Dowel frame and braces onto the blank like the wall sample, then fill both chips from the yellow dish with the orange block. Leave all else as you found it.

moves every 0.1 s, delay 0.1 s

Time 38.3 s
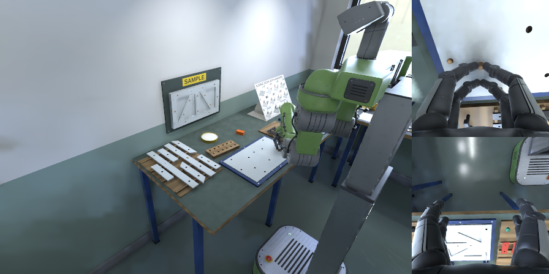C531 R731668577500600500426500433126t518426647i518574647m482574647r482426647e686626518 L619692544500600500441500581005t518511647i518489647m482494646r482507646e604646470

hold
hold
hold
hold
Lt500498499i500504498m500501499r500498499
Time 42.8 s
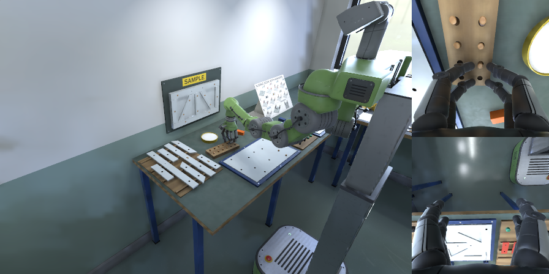C531 R731668577500600500426500433126t518426647i518574647m482574647r482426647e686626518 L541691564500600500441500581019t518518647i518482646m482483647r482517647e570628492

hold
Lm500499500
Lt500497500i500503500m500503500r500497500
Lt500495500i500505500m500505500r500495500
Lt500495500r500495500
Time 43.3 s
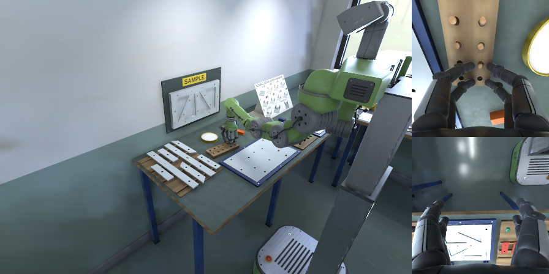C531 R731668577500600500426500433126t518426647i518574647m482574647r482426647e686626518 L541691564499600500441500581016t518516647i518484647m482484647r482516647e570628492

L499501497t500495500i500505500m500505500r500495500
L499499497t500495500i500505500m500505500r500495500
L500489497t500495500i500505500m500505500r500495500
L503479495t500501500i500500499m500505500r500495500
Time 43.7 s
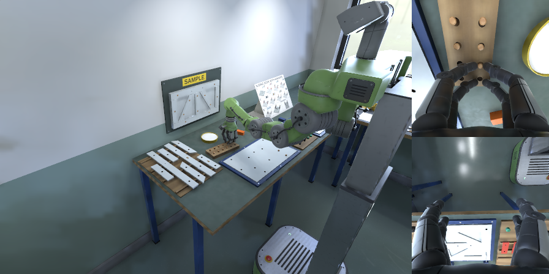C531 R731668577500600500426500433126t518426647i518574647m482574647r482426647e686626518 L541691563499600500441500581007t518511647i518488647m482490647r482510647e570628492

L512477482t500501499i500500499m500505500r500495500
L522483467t500495498i500507497m500503498r500497498
L529491456t500491498i500509498m500505497r500494497
L531495452t500492498
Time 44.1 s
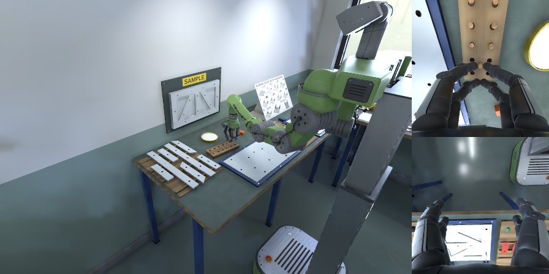C531 R731668577500600500426500433126t518426647i518574647m482574647r482426647e686626518 L546683555499600501441499581006t518510647i518488647m482493646r482507646e576635481

L532499451i500509497
L532500452t500495498
L532500453
L533500453
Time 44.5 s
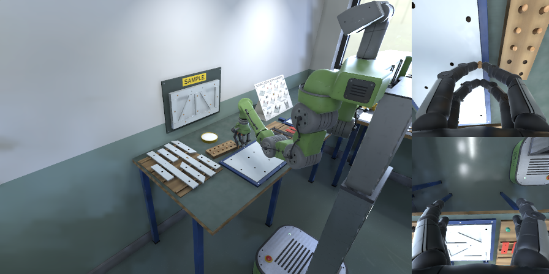C531 R731668577500600500426500433126t518426647i518574647m482574647r482426647e686626518 L559682535499600501441498581005t518509647i518488647m482494646r482506646e585642462

L532500452
L532500452
L532501452
L532503452499500499500
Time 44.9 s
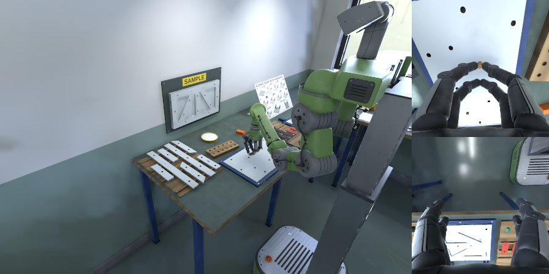C531 R731668577500600500426500433126t518426647i518574647m482574647r482426647e686626518 L572682516499600501441498581005t518509647i518488647m482494646r482506646e592644442

L531507453
L528512457
L521518469
L513521481
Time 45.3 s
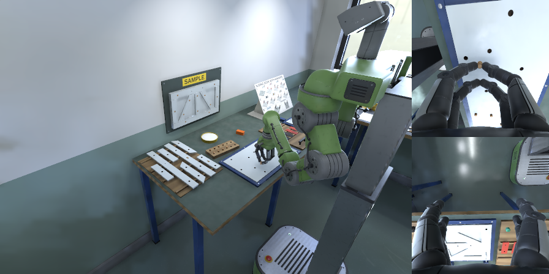C531 R731668577500600500426500433126t518426647i518574647m482574647r482426647e686626518 L584685498499600501441498581005t518509647i518488647m482494646r482506646e596648424

L505515491
L501506496499500499500
hold
L500500499
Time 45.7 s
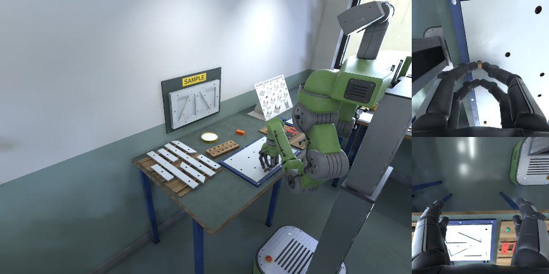C531 R731668577500600500426500433126t518426647i518574647m482574647r482426647e686626518 L586690494500600500441500581005t518509647i518488647m482494646r482506646e597650422

hold
L501501499
L501503499
L501505500
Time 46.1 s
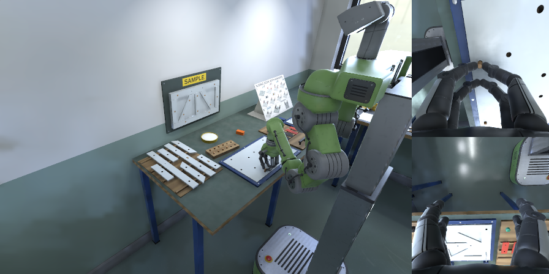C531 R731668577500600500426500433126t518426647i518574647m482574647r482426647e686626518 L586690494500600500441500581005t518509647i518488647m482494646r482506646e597650422

L500505500
L500505499
L500506498
L500504499
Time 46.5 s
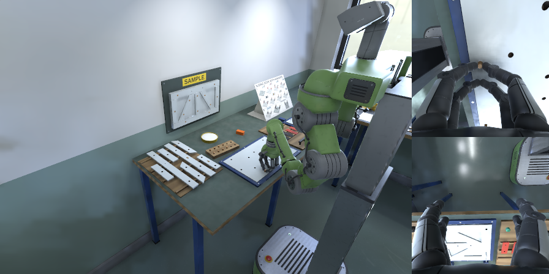C531 R731668577500600500426500433126t518426647i518574647m482574647r482426647e686626518 L587693495500600500441500581005t518509647i518488647m482494646r482506646e597651421

hold
L499500499
hold
hold
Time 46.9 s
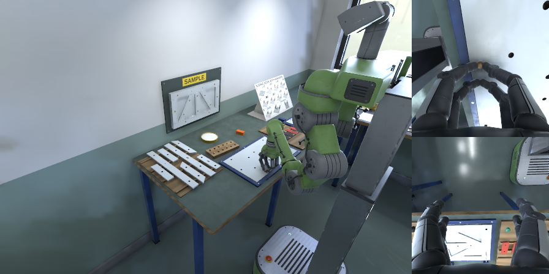C531 R731668577500600500426500433126t518426647i518574647m482574647r482426647e686626518 L586693495500600500441500581005t518510647i518488647m482494646r482506646e597651421

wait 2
L500500499
Lt500497499i500505499m500503499r500498499
Lt500499500i500501500m500501500r500499500
Lt500501500i500499500m500499500r500501500
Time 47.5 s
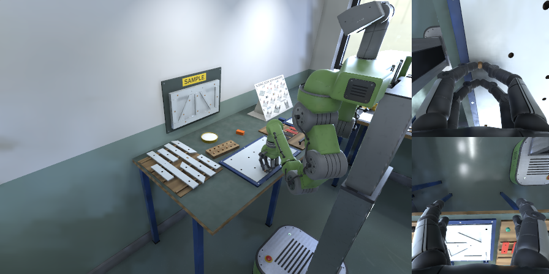C531 R731668577500600500426500433126t518426647i518574647m482574647r482426647e686626518 L586692495500600500441500581006t518510647i518488647m482494646r482507646e597651421

Lt500502500i500498500m500498500r500502500
Lt500502500i500498500m500498500r500502500
Lt500503500i500497500m500497500r500503500
L499500499t500508499i500492499m500492500r500508500
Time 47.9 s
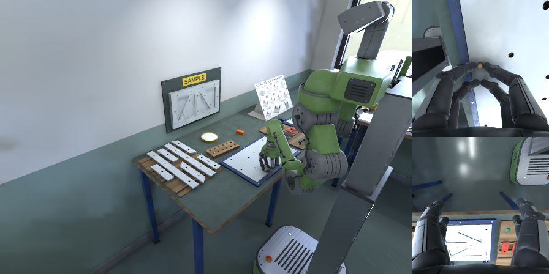C531 R731668577500600500426500433126t518426647i518574647m482574647r482426647e686626518 L587693495500600500441500581010t518512647i518486647m482491646r482509646e597651421

Lt500508499i500492499m500492500r500508500
Lt500505499i500495499
Lt500500499i500501500
L500494499t500498500
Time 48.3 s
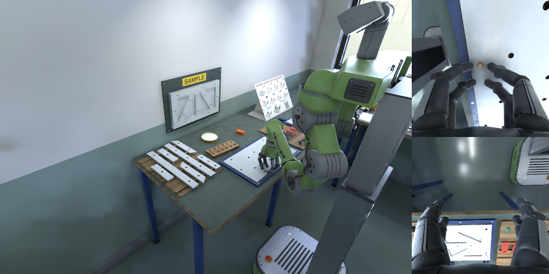C531 R731668577500600500426500433126t518426647i518574647m482574647r482426647e686626518 L586693495500600500441500581023t518519646i518480646m482484646r482517646e597651421

L499483500i500503500
L493476507m500499500
L482477520i500501500
L472484532
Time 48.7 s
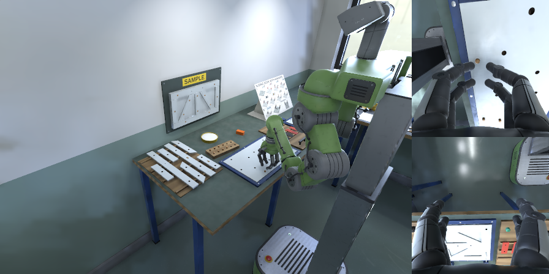C531 R732668577500600500426500433126t518426647i518574647m482574647r482426647e686626518 L583685498500600500441500581019t518517646i518482646m482483646r482517646e596647427

L466492539
L463497541
L463499541
L463498540
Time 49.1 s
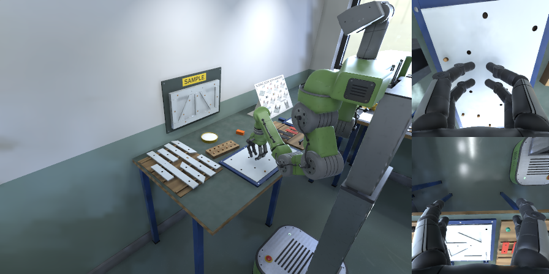C531 R731668577500600500426500433126t518426647i518574647m482574647r482426647e686626518 L569683515501600499441501581019t518517646i518482646m482482646r482517646e590644446

L464498540
L464499540
L464500541
L464500541
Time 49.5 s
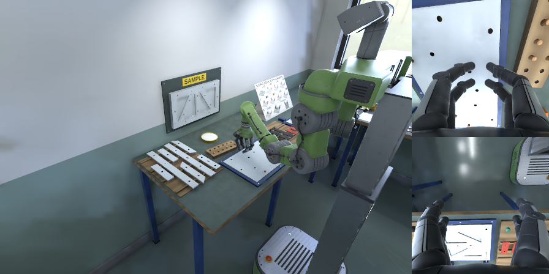C531 R731668577500600500426500433126t518426647i518574647m482574647r482426647e686626518 L555683532501600499441502581019t518517646i518482646m482482646r482517646e582641464

L465502540502501501500
L468505536
L474508529
L482508519
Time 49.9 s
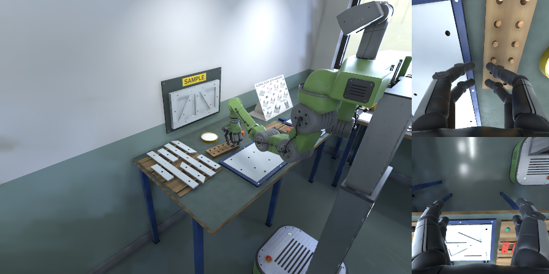C531 R731668577500600500426500433126t518426647i518574647m482574647r482426647e686626518 L542685548501600499442502581019t518517646i518482646m482482646r482517646e573635479

L492505509
hold
hold
hold
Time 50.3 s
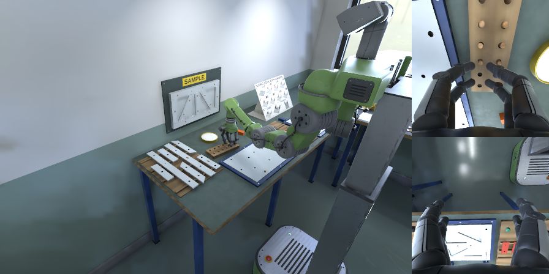C531 R731668577500600500426500433126t518426647i518574647m482574647r482426647e686626518 L540686550500600500442500581019t518517646i518482646m482482646r482517646e572635481

hold
hold
hold
L501500499
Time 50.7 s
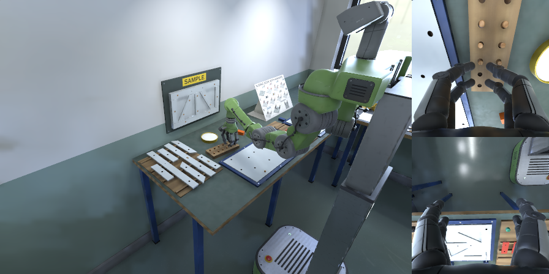C531 R731668577500600500426500433126t518426647i518574647m482574647r482426647e686626518 L540686550500600500442500581019t518517646i518482646m482482646r482517646e572635481

hold
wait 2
L500505498
L500510498
L500512498499499500500
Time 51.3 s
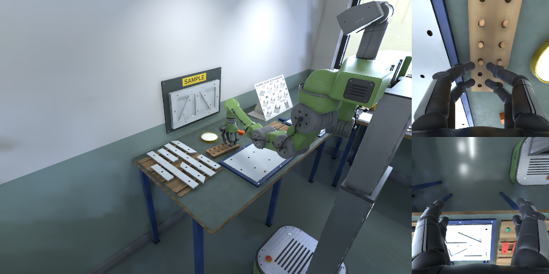C531 R731668577500600500426500433126t518426647i518574647m482574647r482426647e686626518 L540688550500600500442500581019t518517646i518482646m482482646r482517646e572636481

L499509499
L500506499
hold
L500501498
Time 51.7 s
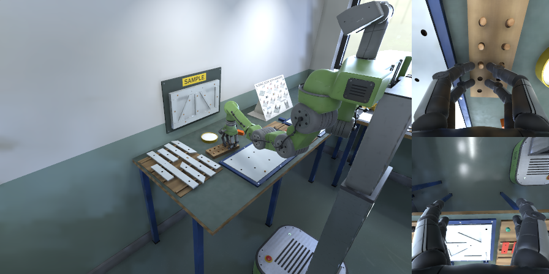C531 R731668577500600500426500433126t518426647i518574647m482574647r482426647e686626518 L540691550500600499441500581018t518517646i518483646m482482646r482516646e572636481

Lm500500501r500502501
Lt500498501i500502501m500502501r500499501
Lt500496500i500504500m500504500r500496500
L500501499t500495500i500505500m500505500
Lt500494500i500506500m500505500r500495500
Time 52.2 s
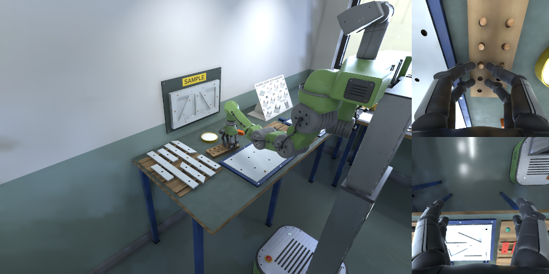C531 R731668577500600500426500433126t518426647i518574647m482574647r482426647e686626518 L540691550500600499441500581013t518514647i518485647m482484647r482515646e572636481

Lt500495500i500505500m500505500r500496500
Lt500495500i500505500m500505500r500496500
Lt500500499i500500499m500505500r500495500
Lm500505500r500495500
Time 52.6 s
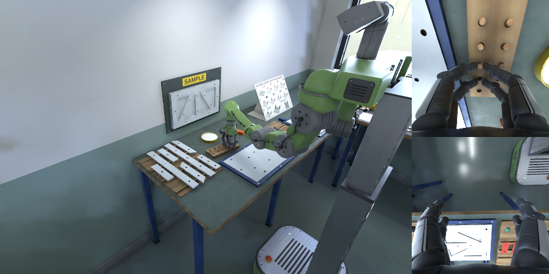C531 R731668577500600500426500433126t518426647i518574647m482574647r482426647e686626518 L540691551500600499441500581007t518511647i518487647m482490647r482510646e572636481

Lm500505500r500495500
Lt500495499i500506499m500502499r500498499
Lt500493498i500509497m500506497r500495497
hold
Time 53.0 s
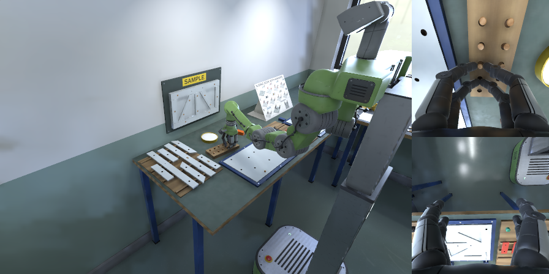C531 R731668577500600500426500433126t518426647i518574647m482574647r482426647e686626518 L540691550500600499441500581006t518510647i518488647m482492647r482507647e572636481

L500499498
L501490499
L504481500
L517478507
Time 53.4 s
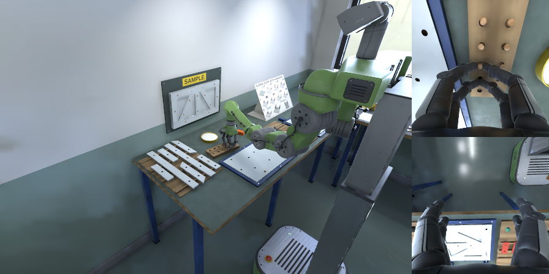C531 R731668577500600500426500433126t518426647i518574647m482574647r482426647e686626518 L540689551500600499441500581006t518510647i518488646m482493646r482506646e572635481

L533483513
L545489518
L549495520
L550498520
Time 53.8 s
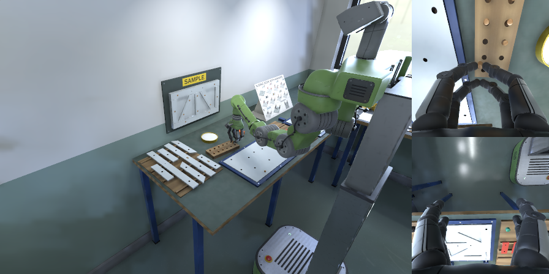C531 R731668577500600500426500433126t518426647i518574647m482574647r482426647e686626518 L554683556499600499441500581006t518510647i518488646m482493646r482506646e579633485

L549499520
L549499520501500499500
L550499520
L550499520
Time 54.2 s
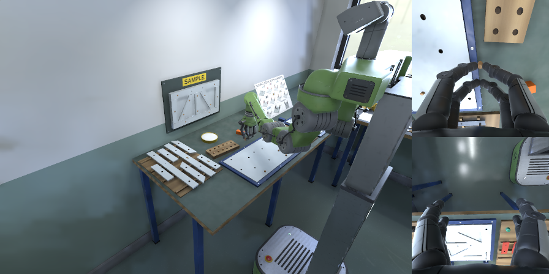C531 R731668577500600500426500433126t518426647i518574647m482574647r482426647e686626518 L575683565500600499441500581006t518510647i518488646m482493646r482506646e587632491

L550501520
L548505519
L544510517
L532515512
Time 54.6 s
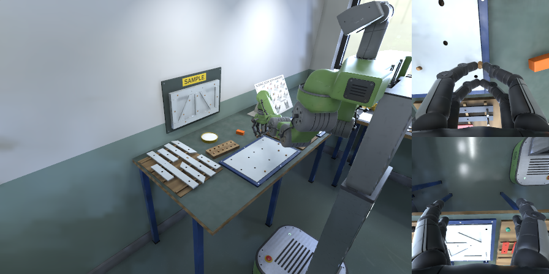C531 R731668577500600500426500433126t518426647i518574647m482574647r482426647e686626518 L595684573500600499441501581006t518510647i518488646m482493646r482506646e596627498

L519517507
L507512502
hold
hold
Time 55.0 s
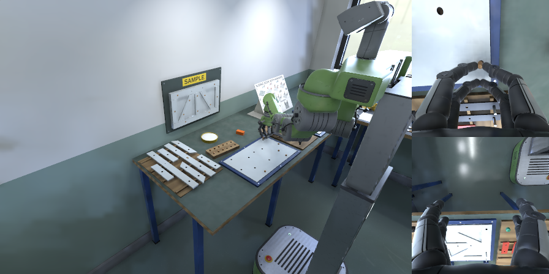C531 R731668577500600500426500433126t518426647i518574647m482574647r482426647e686626518 L603690576500600499441501581006t518510647i518488646m482493646r482506646e599627499

hold
hold
hold
hold
hold
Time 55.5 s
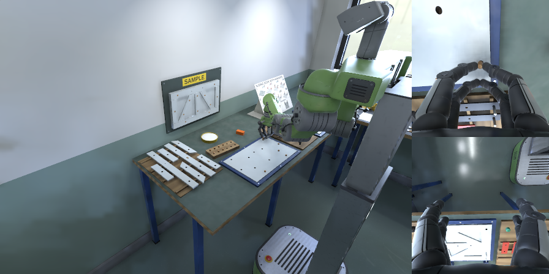C531 R731668577500600500426500433126t518426647i518574647m482574647r482426647e686626518 L602690576500600500441500581006t518510647i518488646m482493646r482506646e599627499

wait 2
L500501499
L500503500
L500504500
L500504499
L500504498
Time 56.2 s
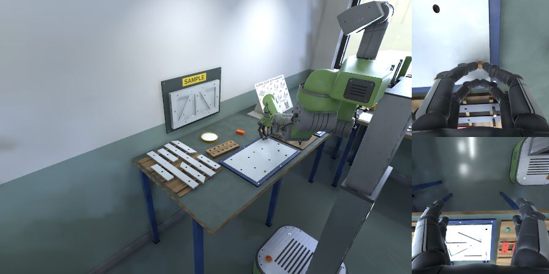C531 R731668577500600500426500433126t518426647i518574647m482574647r482426647e686626518 L602692577500600500441500581006t518510647i518488646m482493646r482506646e599627500

L500503498
hold
hold
Lt500496498i500506498m500504498r500497498
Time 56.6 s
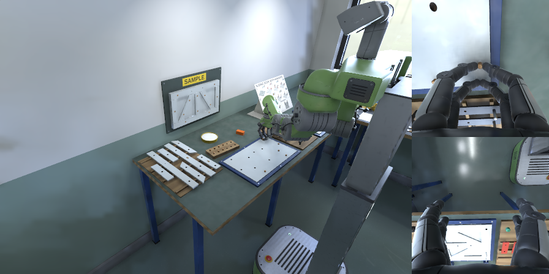C531 R731668577500600500426500433126t518426647i518574647m482574647r482426647e686626518 L602693577500600500441500581006t518510646i518488646m482493646r482506646e599627500

Lt500499500i500502500m500501500r500499500
Lt500501500i500499500m500499500r500501500
Lt500501500m500498500r500501500
Lt500502500i500498500m500498500r500502500
Lt500503500i500497500m500497500r500503500
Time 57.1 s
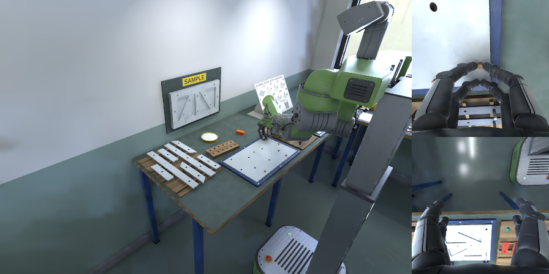C531 R731668577500600500426500433126t518426647i518574647m482574647r482426647e686626518 L602693577500600500441500581008t518512647i518487647m482492646r482508646e599627500

Lt500506500i500494500m500493500r500508500
Lt500507500i500492500m500492500r500508500
Lt500507500i500493500
Li500495500r500504501
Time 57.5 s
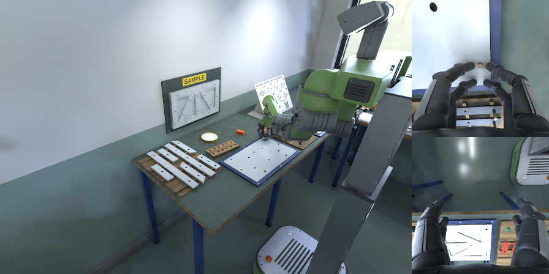C531 R731668577500600500426500433126t518426647i518574647m482574647r482426647e686626518 L602693577500600500441500581022t518519646i518480646m482484646r482515646e599627500

L500497498t500501500i500496500
L499487498t500498500i500498500
L496476498t500497500i500502500
L482474494i500505500
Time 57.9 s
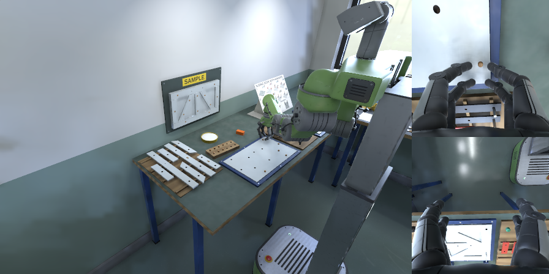C531 R731668577500600500426500433126t518426647i518574647m482574647r482426647e686626518 L602688577500600500441500581025t518518646i518478646m482483646r482517647e598627499

L467479489
L454488485
L449494484
L447498484
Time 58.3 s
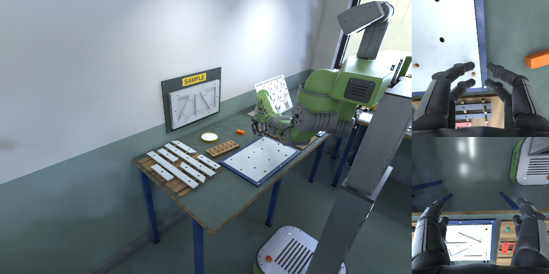C531 R731668577500600500426500433126t518426647i518574647m482574647r482426647e686626518 L585683572500600500441500581019t518518646i518482646m482483646r482517647e590629495

L448498484
L448498484
L448499484
L448499484
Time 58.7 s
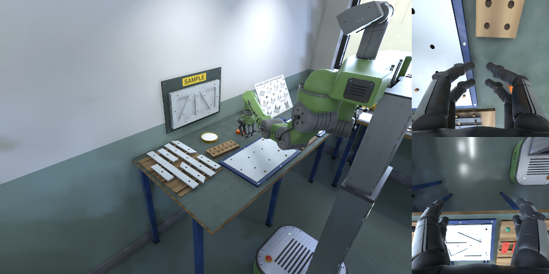C531 R731668577500600500426500433126t518426647i518574647m482574647r482426647e686626518 L563682567501600500441500581019t518518646i518482646m482483646r482517647e581630492

L448501483
L449502484500501501500
L451504485
L459507487
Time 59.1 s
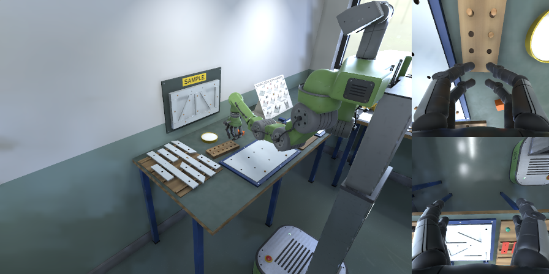C531 R731668577500600500426500433126t518426647i518574647m482574647r482426647e686626518 L542683561500600500442500581019t518517646i518482646m482483646r482517647e571629490

L469509490
L483506494
hold
hold
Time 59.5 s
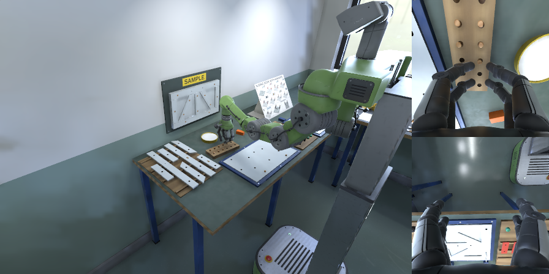C531 R731668577500600500426500433126t518426647i518574647m482574647r482426647e686626518 L534686559500600500442500581019t518517646i518482646m482483646r482517647e567629489

hold
hold
L500505497
L501510497
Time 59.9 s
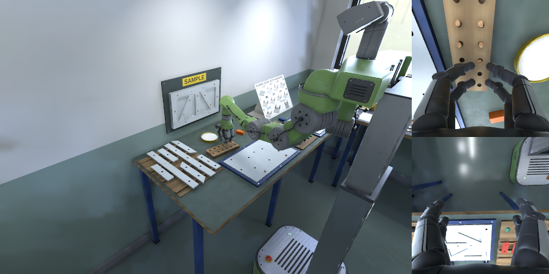C531 R731668577500600500426500433126t518426647i518574647m482574647r482426647e686626518 L534686558500600500442500581019t518517646i518482646m482483646r482517647e567629489

L501513497500499500500
L501510498
L501506498
L500502499
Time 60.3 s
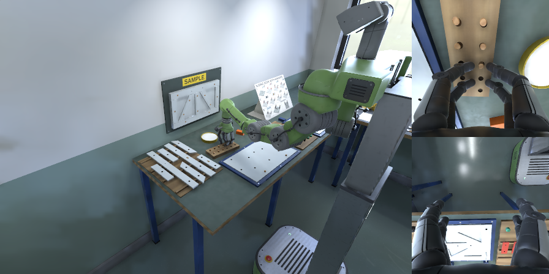C531 R731668577500600500426500433126t518426647i518574647m482574647r482426647e686626518 L534691558500600500441500581019t518517646i518482646m482483646r482517647e567631488

hold
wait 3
Lt500495500i500504500m500504500r500496500
hold
Lt500495500i500504500m500504500r500495500
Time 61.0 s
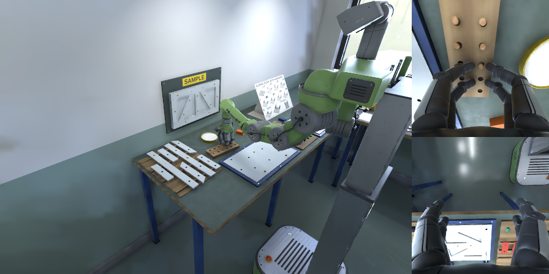C531 R731668577500600500426500433126t518426647i518574647m482574647r482426647e686626518 L534691558500600500441500581013t518514646i518485646m482485646r482515646e567631488

Lt500495500i500504500m500504500r500495500
Lt500495500i500504500m500504500
Lt501500500i500505500m500504500r500495500
Lt500501500i500499500m500504500r500495500
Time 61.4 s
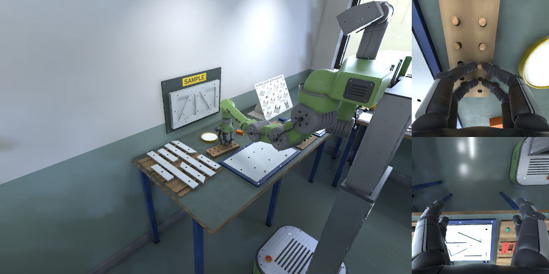C531 R731668577500600500426500433126t518426647i518574647m482574647r482426647e686626518 L534691558500600500441500581007t519511647i518487647m482490646r482510646e567631488

Lm500504500r500495500
Li500499500m500504500r500496500
Lt500498499i500503499m500501499r500498499
Lt500494498i500508497m500506497r500494497
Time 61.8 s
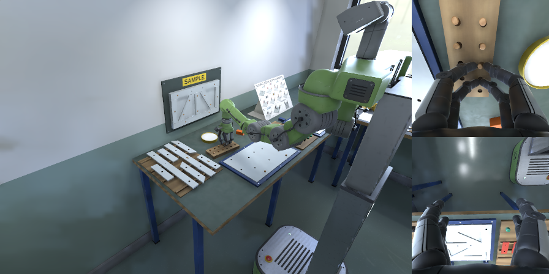C531 R731668577500600500426500433126t518426647i518574647m482574647r482426647e686626518 L534691558500600500441500581009t518511647i518487647m482492647r482506647e567631488

Li500509497
Li500507498
hold
L501493498
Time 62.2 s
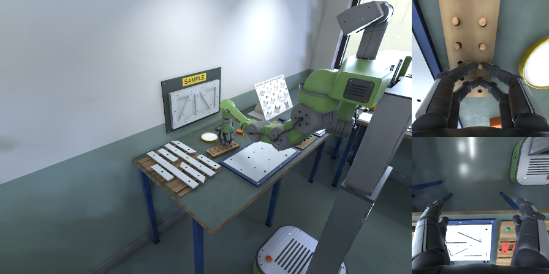C531 R731668577500600500426500433126t518426647i518574647m482574647r482426647e686626518 L534691558499600500441500581006t518511647i518488646m482493646r482506646e567631488

L502482498
L511476493i500505498m500505498
L528479483t500496498m500504498r500496498
L543488475r500495498
